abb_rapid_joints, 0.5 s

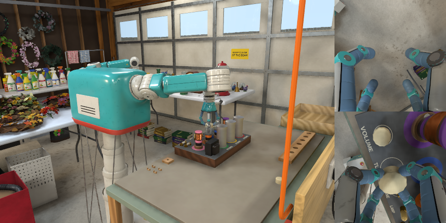R joints 50 94 -56 124 -90 76 15, 352 -407 110, 1 0 -100, -88 -48 0, 34, tips 0 -21 121, 26 0 122, 0 26 122, -21 0 122. L joints 77 65 -60 94 -98 97 140, 523 341 208, 14 14 -98, -11 99 13, 63, tips 0 38 123, 38 0 123, 0 -38 123, -39 0 123. Torso joints 429. Base. Camera -770 -1067 546, 73 63 -27, 64 -77 -4
T_ROB_R: MoveAbsJ [49.5,93.6,-56.4,124.0,-89.8,76.5,15.4], vmax, fine, tool0;
T_ROB_R: g_MoveTo 34.0;
T_ROB_R: Set_thumb [0.0,-20.9,121.4];
T_ROB_R: Set_index [25.8,0.0,122.4];
T_ROB_R: Set_middle [0.0,26.5,122.1];
T_ROB_R: Set_ring [-21.5,0.0,122.0];
T_ROB_L: MoveAbsJ [76.8,65.3,-60.4,94.3,-97.8,96.9,139.7], vmax, fine, tool0;
T_ROB_L: g_MoveTo 63.5;
T_ROB_L: Set_thumb [0.0,38.5,123.0];
T_ROB_L: Set_index [38.3,0.0,123.1];
T_ROB_L: Set_middle [0.0,-38.4,122.9];
T_ROB_L: Set_ring [-38.6,0.0,122.9];
Set_torso [428.8];
Set_base [0.0,0.0,0.0];

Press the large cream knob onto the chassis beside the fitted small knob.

T_ROB_R: MoveAbsJ [49.0,93.5,-56.6,124.1,-90.4,75.9,15.5], vmax, fine, tool0;
T_ROB_R: g_MoveTo 19.5;
T_ROB_R: Set_thumb [0.0,10.5,98.4];
T_ROB_R: Set_index [-21.2,2.0,80.5];
T_ROB_R: Set_middle [2.0,-20.5,81.1];
T_ROB_R: Set_ring [21.5,2.0,84.5];
T_ROB_L: g_MoveTo 63.8;
T_ROB_L: Set_thumb [0.0,38.1,122.7];
T_ROB_L: Set_index [37.8,0.0,122.6];
T_ROB_L: Set_middle [0.0,-39.0,122.9];
T_ROB_L: Set_ring [-38.3,0.0,123.0];
